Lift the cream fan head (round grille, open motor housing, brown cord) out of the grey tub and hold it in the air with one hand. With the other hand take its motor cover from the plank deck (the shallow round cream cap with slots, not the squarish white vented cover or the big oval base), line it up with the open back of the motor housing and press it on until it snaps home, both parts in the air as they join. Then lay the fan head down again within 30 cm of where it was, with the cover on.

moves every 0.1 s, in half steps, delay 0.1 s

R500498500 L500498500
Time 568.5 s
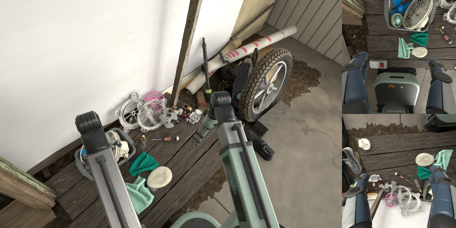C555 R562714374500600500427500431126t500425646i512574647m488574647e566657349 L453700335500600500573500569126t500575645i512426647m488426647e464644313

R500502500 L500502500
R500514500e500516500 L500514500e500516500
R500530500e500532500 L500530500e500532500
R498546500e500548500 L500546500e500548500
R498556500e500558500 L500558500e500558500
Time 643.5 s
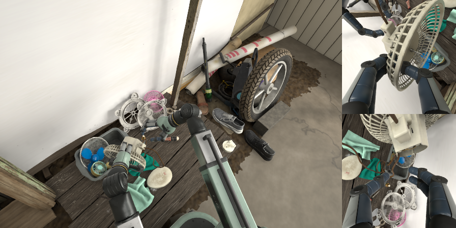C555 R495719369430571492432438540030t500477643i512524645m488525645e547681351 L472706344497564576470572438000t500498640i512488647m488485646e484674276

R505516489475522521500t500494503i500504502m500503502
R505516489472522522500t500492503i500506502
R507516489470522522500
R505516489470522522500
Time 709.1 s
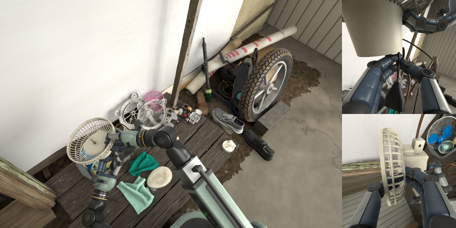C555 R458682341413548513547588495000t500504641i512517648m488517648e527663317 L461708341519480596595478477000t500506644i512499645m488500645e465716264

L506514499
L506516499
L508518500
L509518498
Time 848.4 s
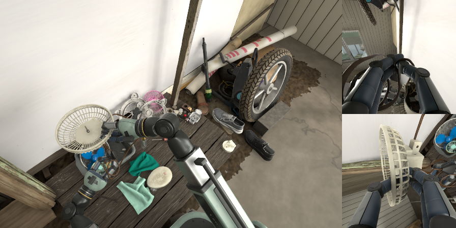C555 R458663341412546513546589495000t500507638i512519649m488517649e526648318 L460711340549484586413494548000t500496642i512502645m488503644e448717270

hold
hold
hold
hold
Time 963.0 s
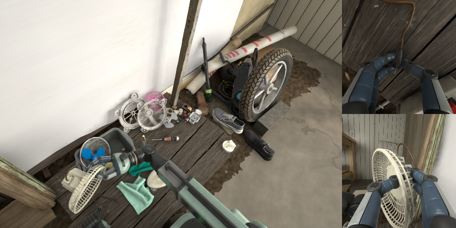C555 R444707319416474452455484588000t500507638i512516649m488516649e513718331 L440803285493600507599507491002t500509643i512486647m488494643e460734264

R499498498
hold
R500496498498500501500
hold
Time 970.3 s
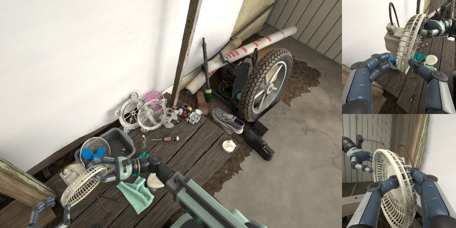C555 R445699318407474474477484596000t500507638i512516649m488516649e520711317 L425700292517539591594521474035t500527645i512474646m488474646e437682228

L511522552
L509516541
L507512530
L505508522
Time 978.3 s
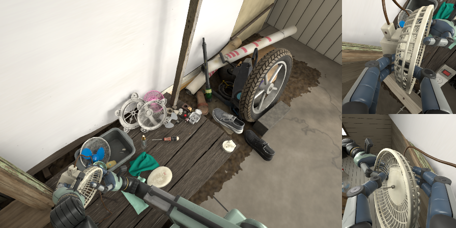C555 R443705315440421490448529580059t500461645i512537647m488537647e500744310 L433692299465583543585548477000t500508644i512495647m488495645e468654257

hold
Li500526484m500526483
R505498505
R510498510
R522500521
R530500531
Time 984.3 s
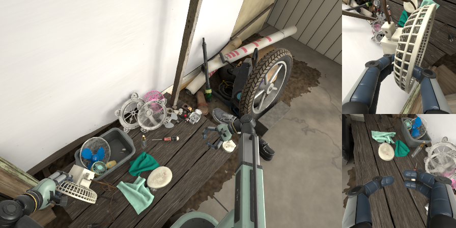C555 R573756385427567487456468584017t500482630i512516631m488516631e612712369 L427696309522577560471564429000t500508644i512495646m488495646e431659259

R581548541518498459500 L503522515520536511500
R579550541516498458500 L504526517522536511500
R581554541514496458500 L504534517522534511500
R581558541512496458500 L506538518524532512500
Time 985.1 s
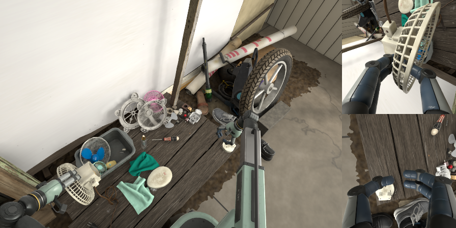C555 R603778400469595498439482577017t500482630i512516631m488517631e616718379 L429709316539564567437571469000t500508644i512495646m488494646e425677262

R573568539506494458500 L506536518522526511500
R564560535504496464500 L505530515521522509500
R548546525502498472500 L506522512515516507500
R535532518503498480500 L504514507511510505500
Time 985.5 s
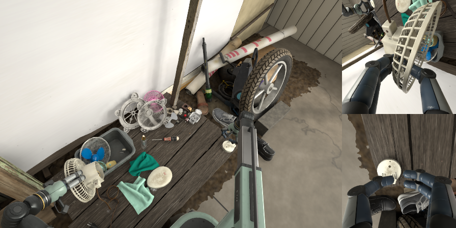C555 R617790407492600499434496575017t500482630i512516631m488517631e615726384 L430716319545557568429569489000t500508644i512495646m488494646e423685264

R520516511503498488500 L503506503506506501500
R509508504501500494500 L500500500
hold
L498496500500500500500
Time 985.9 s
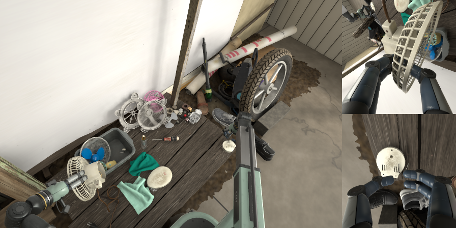C555 R621794409500600500433500574017t500482630i512516631m488517631e615728385 L431718320547556569427569494000t500508644i512495646m488494646e423687265

hold
hold
L500494498
Rt500501500
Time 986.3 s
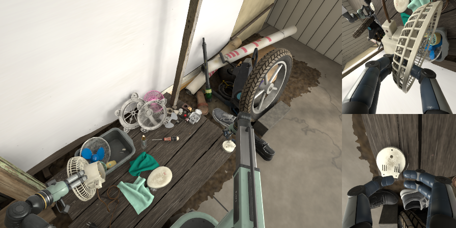C555 R621794409500600500433500574017t500482630i512516631m488517631e615728385 L431718320546556568427568493000t500508644i512495646m488494646e423687265

R498506500i500499500m500499500
R499518498t500501500
R497534497
R497546497
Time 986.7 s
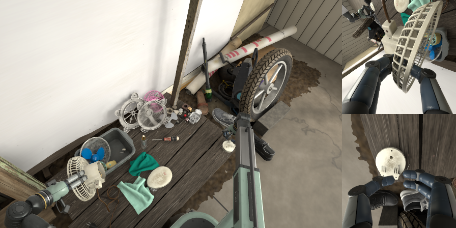C555 R620797409500600500433500574016t500483630i512515631m488516630e615730385 L431718320546556568427568493000t500508644i512495646m488494646e423686265

R497546497 Li500527482m500527483
R499536498
R500522500
R500514500
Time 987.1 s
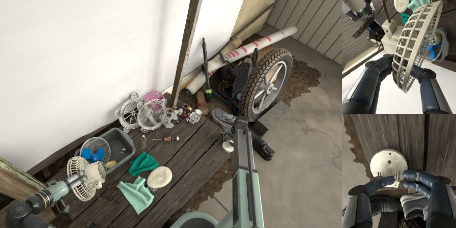C555 R620804408500600500433500574016t500483630i512515631m488516630e615737385 L431718320546556568427568493000t500508644i512495646m488494646e423686265

R500506500
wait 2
R500500500t500504500i500495500m500495500
R500498500
Rt500504500i500495500m500495500
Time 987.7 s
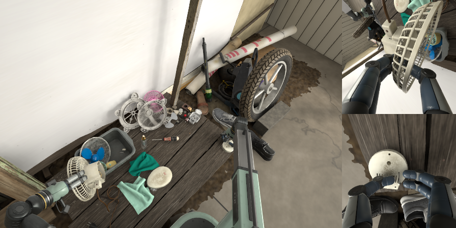C555 R620805409500600500433500574012t500485629i512513630m488514630e615737385 L431718320546556568427568493000t500508644i512495646m488494646e423687265

Rt500504500i500495500m500495500
Ri500495500m500495500
Rt500503500i500495500m500495500
Rt500504500i500496500m500495500
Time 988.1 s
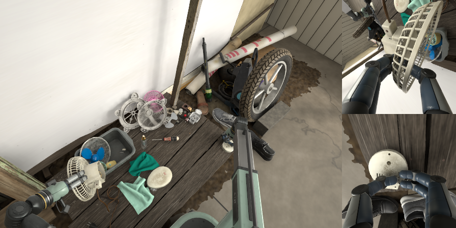C555 R620805409500600500433500574002t500489629i512507630m488508630e615737385 L431718320546556568427568493000t500508644i512495646m488494646e423686265

Rt500504500m500497500
R500494500t500499500i500499500m500499500
R500490500t500501499i500498499m500499499
R499488506500496500500t500502498i500497498m500498498
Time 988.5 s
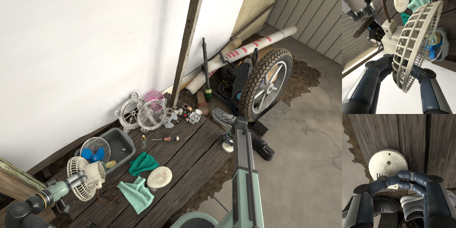C555 R620805409500600500433500574000t500490630i512505631m488505631e615737385 L431718320546556568427568493000t500508644i512495646m488494646e423686265

R498486516500492500500
R495490530500486500500t500503498m500497499
R495494540500480500500
R495500546500478498500
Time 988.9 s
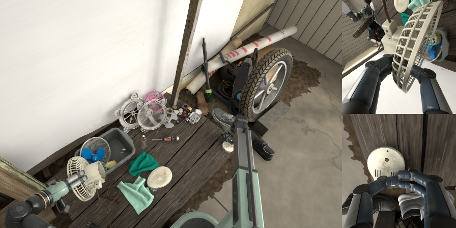C555 R620803412500600500429500570000t500491629i512505630m488505630e614735389 L431718320546556568427568493000t500508644i512495646m488494646e423686265

R496502542500480498500
R497508530502486500500
R498514516
R499520506
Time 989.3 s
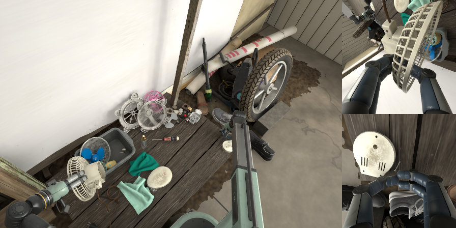C555 R619804419500600500422500562000t500491629i512505630m488504630e614737395 L431718320546556568427568493000t500508644i512495646m488494646e423686265

R500520500
R500518500
R500512500
R500506500
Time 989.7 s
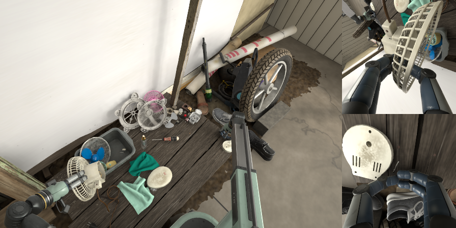C555 R619808419500600501421499562000t500491629i512505630m488504630e614740395 L431718320546556568427568493000t500508644i512495646m488494646e423686265

hold
hold
hold
R500498500t500501499i500499499m500499499
Rt500499500i500499500m500499500
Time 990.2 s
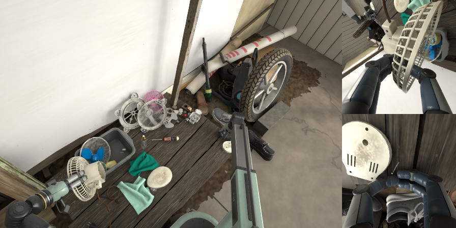C555 R619809419500600501421499562000t500491629i512505630m488504630e614741395 L431718320546556568427568493000t500508644i512495646m488494646e423686265

Rt500498500i500502500m500502500
Rt500496500i500505500m500505500
Rt500492501i500510500m500510500 Lt500470480i500527483m500528482
Rt500492501
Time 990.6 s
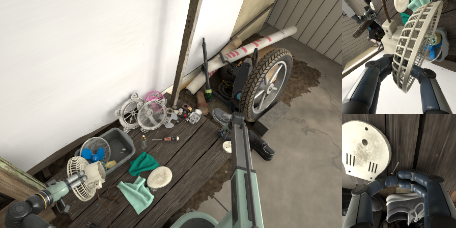C555 R619809419500600501421499562005t500487629i512509630m488509630e614741395 L431718320546556568427568493000t500508644i512495646m488494646e423686265

Rt500493500
Rt500499500
Rt500502500
Rt500503500
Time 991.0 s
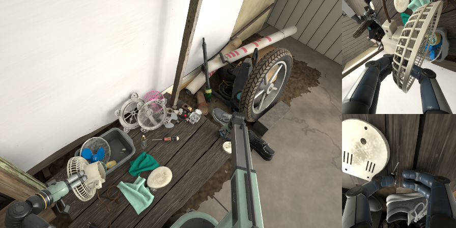C555 R619809419500600501421499562015t500482629i512514630m488514630e614741395 L431718320546556568427568493000t500508644i512495646m488494646e423686265

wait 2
R500496500
R500492500
R500482500
R500470500
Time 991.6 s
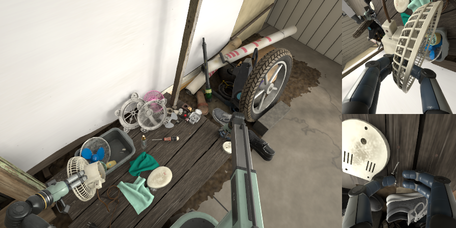C555 R619808419500600501421499562013t500484629i512514630m488514630e614740395 L431718320546556568427568493000t500508644i512495646m488494646e423686265

R500454500
R500438500
R500432498
R500440500
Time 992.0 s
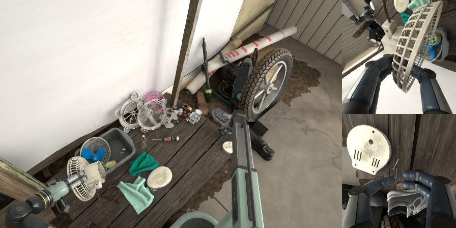C555 R619800419500600501421499562013t500484629i512514630m488514630e614732395 L431718320546556568427568493000t500508644i512495646m488494646e423686265

R500460500
R500478500
hold
hold
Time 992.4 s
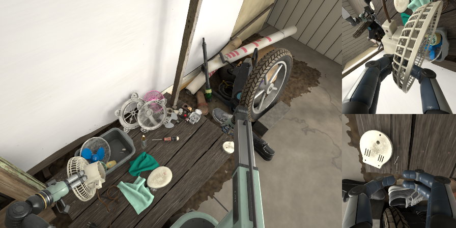C555 R619793419500600501421499562013t500484629i512514630m488514630e614727394 L431718320546556568427568493000t500508644i512495646m488494646e423686265

hold
Rt500498503i500502503m500503503
Rt500486512i500514512m500515512
Rt500467518i500536518m500536518
Rt500452513i500548513m500548513
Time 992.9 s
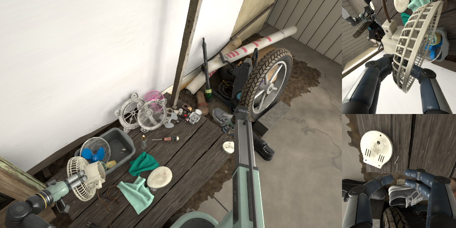C555 R619793419500600501421499562043t500470642i512530643m488530643e614727395 L431718320546556568427568493000t500508644i512495646m488494646e423686265

Rt500459505i500543504m500543504
Rt500473498
Rt500487497i500512497m500512497
hold
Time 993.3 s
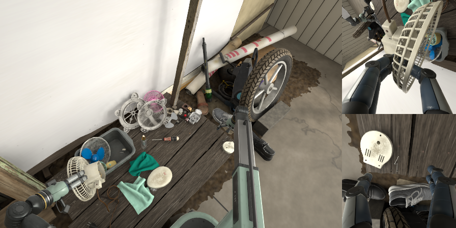C555 R619793419500600501421499562126t500427646i512572647m488572647e614727395 L431718320546556568427568493000t500508644i512495646m488494646e423686265

Ri500502499m500502499
R499496494500498500500t500511500i500489500m500489500
R502496484500496500500t500513500i500487500m500488500
R503498468500492500500t500512500i500489500m500489500
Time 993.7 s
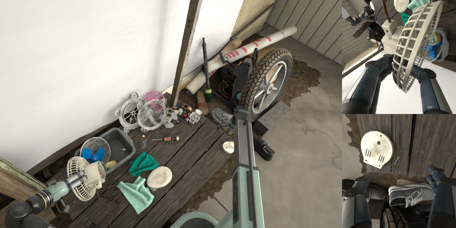C555 R619793418500600501421499561113t500435646i512564647m488564647e614727394 L431718320546556568427568493000t500508644i512495646m488494646e423686265

R506498448500488500500t500504500i500501500m500501500
R505498433500486500500t500507502i500494501m500493501
R507498426500486500500t500498500i500496500m500496500
R505498433498486500500t500500499i500497499m500497499
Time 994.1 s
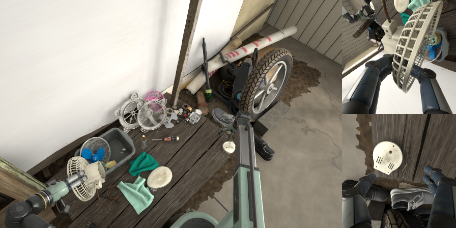C555 R620793407500600501416499554100t500441647i512558647m488558647e614727383 L431718320546556568427568493000t500508644i512495646m488494646e423686265

R506498448498490500500t500500498i500499499m500499499
R503498468500492500500t500515501i500489501m500489501 Li500526484m500529481
R502498484500496500500t500501500i500499500m500499500
Ri500502500m500502500
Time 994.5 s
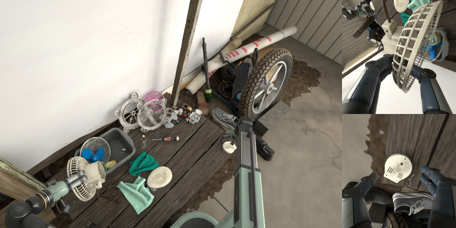C555 R621793400500600501413500550088t500447647i512552647m488552647e615727376 L431718320546556568427568493000t500508644i512495646m488494646e423686265

Rt500494499
hold
hold
R500508500t500505500i500498500m500499500
R500520500t500510500i500494500m500495500
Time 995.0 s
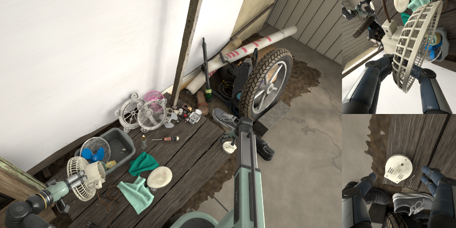C555 R621793400500600500413500550098t500442646i512557647m488557647e615727376 L431718320546556568427568493000t500508644i512495646m488494646e423686265

R500534500t500505500i500498500m500498500
R500540500t500509501i500494501m500493501
R500540500t500495500i500502500m500501500
R500532500
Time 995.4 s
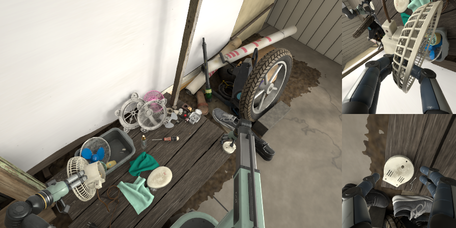C555 R621800400500600500413500550084t500451646i512552647m488552647e615733377 L431718320546556568427568493000t500508644i512495646m488494646e423686265

R500524500
R500516500
R500508500
hold
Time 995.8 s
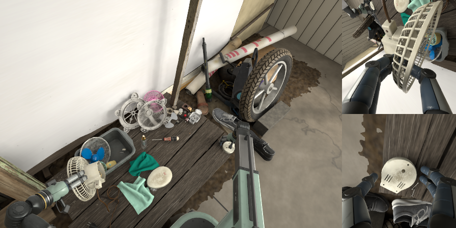C555 R621804400500600500413500550094t500444646i512555647m488555647e615736377 L431718320546556568427568493000t500508644i512495646m488494646e423686265

hold
hold
Rt500507500i500496500m500496500
hold
Rt500505500i500496500m500496500
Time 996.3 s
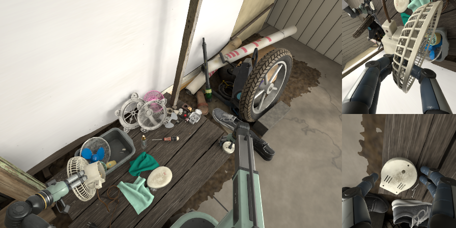C555 R621805400500600500413500550087t500449646i512552647m488552647e615736377 L431718320546556568427568493000t500508644i512495646m488494646e423686265

Ri500496500m500496500
Ri500496500m500496500
Rt500496500i500496500m500496500
Ri500495500m500496500
Ri500495500m500496500
Ri500495500m500495500
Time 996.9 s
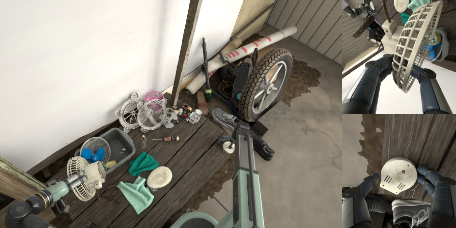C555 R621805400500600500413500550082t500447646i512546647m488546647e615736377 L431718320546556568427568493000t500508644i512495646m488494646e423686265

Ri500495500m500495500
Ri500495500m500495500
Ri500495500m500495500
Ri500495500m500495500
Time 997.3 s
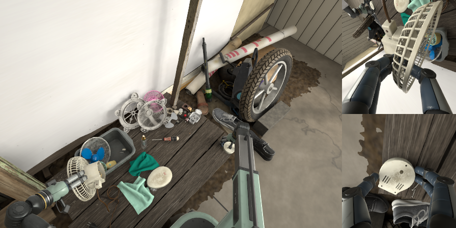C555 R621805400500600500413500550078t500446646i512540647m488541647e615736377 L431718320546556568427568493000t500508644i512495646m488494646e423686265

Ri500495500m500495500
Ri500495500m500495500
Rt500513500i500495499m500495499
Rt500530497i500485497m500484497
Rt500544491i500474493m500474493
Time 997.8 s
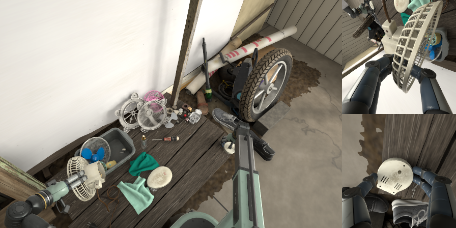C555 R621805400500600500413500550073t500447646i512537647m488538647e615736377 L431718320546556568427568493000t500508644i512495646m488494646e423686265

Rt500544490i500469491m500468491
Rt500544490i500467491m500466491
hold
Lt500470481m500529480
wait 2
R500492500
R500484500
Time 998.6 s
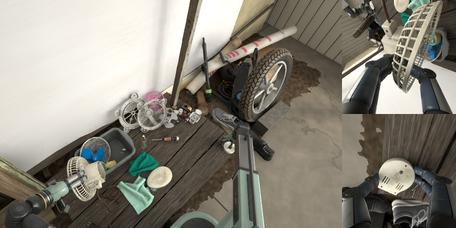C555 R621804400500600500413500550070t500451645i512538647m488538647e615736377 L431718320546556568427568493000t500508644i512495646m488494646e423686265

R498466500500502500500
R493448496498504500500
R479430491494506501500
R463420483491510502500m500465490
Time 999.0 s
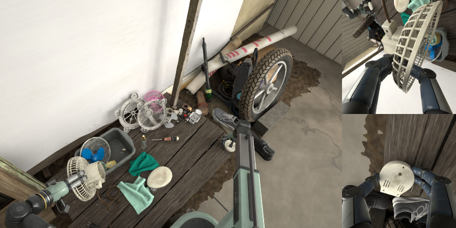C555 R619797399500600499414500551068t500452645i512535646m488539647e613730376 L431718320546556568427568493000t500508644i512495646m488494646e423686265

R444414475485516505500
R428414467480522506500
R414416462478526507500
R407420460476528507500
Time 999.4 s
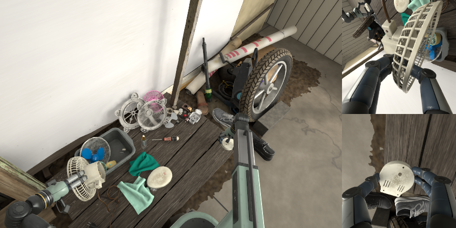C555 R607781394496599489421504561068t500452645i512535646m488539647e605717376 L431718320546556568427568493000t500508644i512495646m488494646e423686265

R405422460474530506500
R403422457474530506500
R405422458474530506500
R403422457475530509500
